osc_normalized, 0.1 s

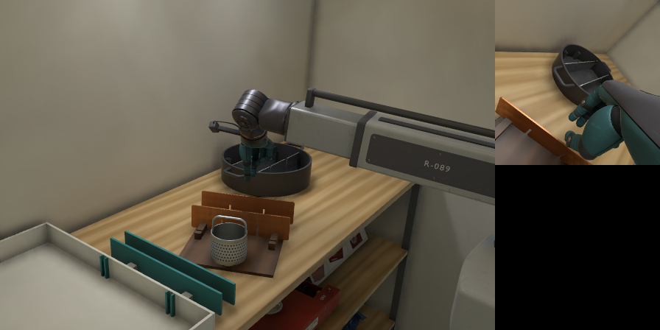R 702 95 130, 1 0 -100, 56 -83 0, 15, tips 15 32 122, 23 62 123, 6 62 123, -9 31 78, -18 32 70. Base. Camera -97 944 614, 64 -67 -37, -71 -70 4

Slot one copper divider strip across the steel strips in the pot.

[-0.007, 0.004, 0.003, 0.003, 0.011, -0.012, 0.69, 0.000, 0.000, 0.000, 0.000, 0.000, 0.000, 0.000, 0.000, 0.000, 0.000, 0.000, 0.000, 0.000, 0.000, 0.000, 0.000, 0.000, 0.000]
